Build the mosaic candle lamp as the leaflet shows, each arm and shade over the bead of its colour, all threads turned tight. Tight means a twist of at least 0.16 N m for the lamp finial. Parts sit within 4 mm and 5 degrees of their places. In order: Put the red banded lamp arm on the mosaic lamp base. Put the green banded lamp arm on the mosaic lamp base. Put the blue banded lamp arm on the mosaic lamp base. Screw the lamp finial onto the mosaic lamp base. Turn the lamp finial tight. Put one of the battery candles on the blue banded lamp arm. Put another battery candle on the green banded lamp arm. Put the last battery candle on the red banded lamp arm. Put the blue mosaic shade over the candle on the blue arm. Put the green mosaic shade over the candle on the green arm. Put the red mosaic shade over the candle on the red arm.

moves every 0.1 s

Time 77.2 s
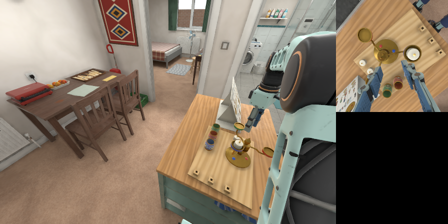C539 R600604353504600497421501439049e548516281

R544519536510482508500
R542524535509482509500
R541528536508482509500
R537533535508483509500
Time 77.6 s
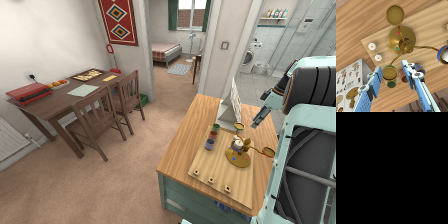C539 R617614368489599508440500420049e566529294

R531539533507483509500
R525545531506485508500
R517550528505488507500
R508554523504491506500
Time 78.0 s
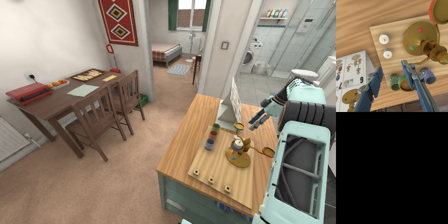C539 R627633380475596511458499409049e586555305

R501555518502494504500
R495551514502496502500
R493542510502498501500
R493531505
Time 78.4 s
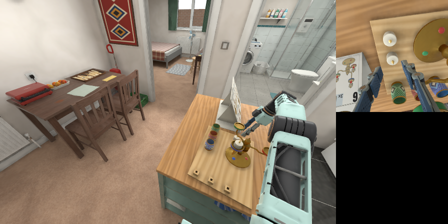C539 R625653386471595511463500407049e591572310

R495522503
R497510502
hold
hold
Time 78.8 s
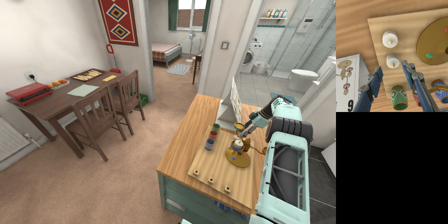C539 R624658386471595512463500407049e590574311

R500500500
R499502500
R497511499
R494521499
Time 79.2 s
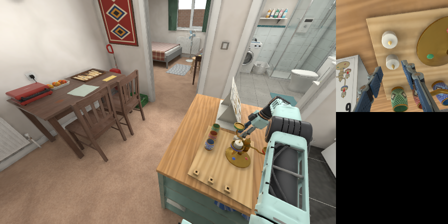C539 R623661386471595512463500407049e590573311

R493524500
R494520501
R497510501
hold
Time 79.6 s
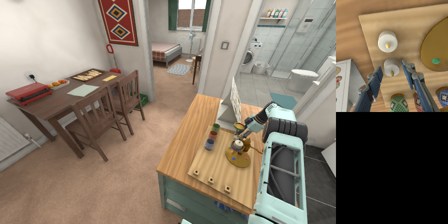C539 R621668387471595512463500407049e589575312

R500500500
R500500500500500500460
R500500500500500500460
R500500500500500500460
R500500500500500500460
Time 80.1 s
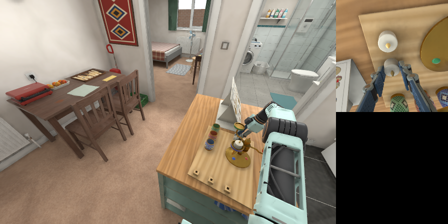C539 R621668387471595512463500407035e589575312

hold
hold
hold
hold
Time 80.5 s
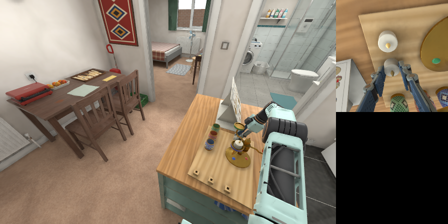C539 R621668387471595512463500407034e589575312

R504487499
R508473497
R513458495
R515450494
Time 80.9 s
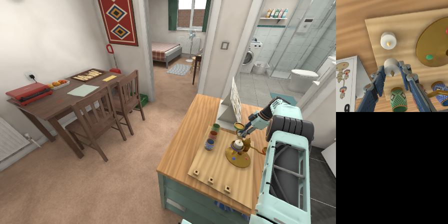C539 R624657385471595512463501407034e590571310

R516445494
R516445494
R511443494
R504447492499500501500
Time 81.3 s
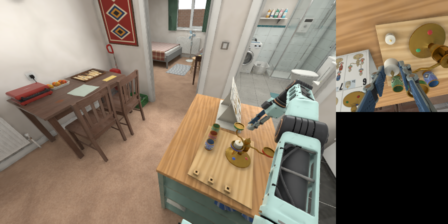C539 R631633382472595512463501407034e594570307

R490461494
R476481496498500501500
R469487497
R467492497499500499500
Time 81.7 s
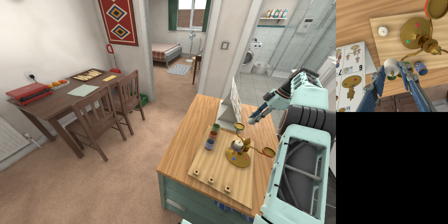C539 R623620380471595510463499407034e588556305

R463497497499500499500
R467503498
R480508500499500500500
R492508500499500501500
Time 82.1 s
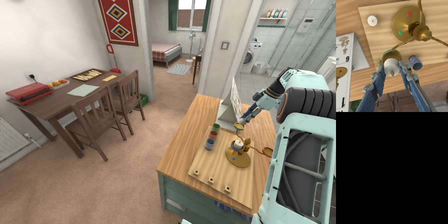C539 R610621380472596509463498407034e578544303

R497504500
hold
hold
hold
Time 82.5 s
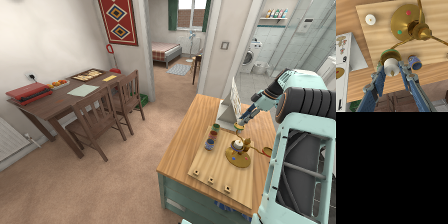C539 R609622380471595509463497407034e578544303

R501506498
R500511497
R500512498
R500509500
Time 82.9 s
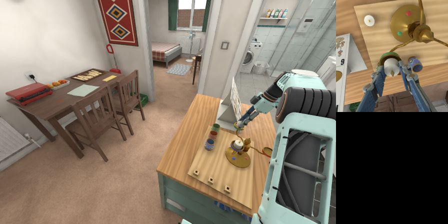C539 R609625379471595509463497407034e578544303

R500505499
hold
R500500500
hold
hold
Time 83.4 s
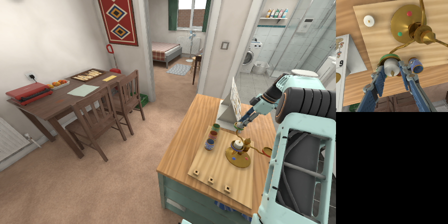C539 R609627379471595509463497407034e578544303

hold
R500500500500500500518
hold
hold
hold
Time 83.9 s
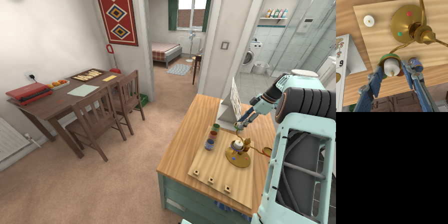C539 R609627379471595509463497407052e578544303

hold
hold
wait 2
R504488500500500499497
R511479500499500497500
